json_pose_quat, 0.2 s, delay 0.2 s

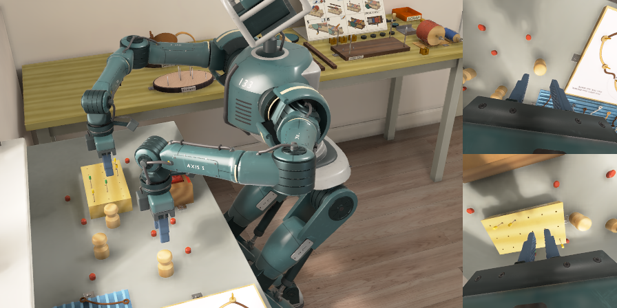R 501 -14 111, -1 -1 -100, 0 100 -1, 18. L 427 322 132, 0 -1 -100, -2 100 -1, 44. Base. Camera 588 1346 970, -26 -81 -53, -95 33 -2
{"right": {"position": [0.501, -0.014, 0.111], "rotation": [0.006, 0.001, -1.000, 0.003], "gripper": 0.018}, "left": {"position": [0.427, 0.322, 0.132], "rotation": [0.001, 0.008, -1.000, 0.003], "gripper": 0.044}, "base": [0.000, 0.000, 0.000]}

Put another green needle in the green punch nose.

{"right": {"position": [0.514, -0.005, 0.091], "rotation": [0.002, 0.001, -1.000, 0.002]}}
